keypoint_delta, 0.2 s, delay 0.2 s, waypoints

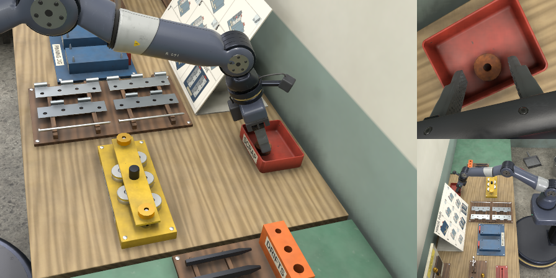R 186 677 841, 39 92 5, 13 0 -99, 56. Base. Camera 719, 6 64 77, 99 -10 0

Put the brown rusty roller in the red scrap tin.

R454415492469511519475509473 B500500500
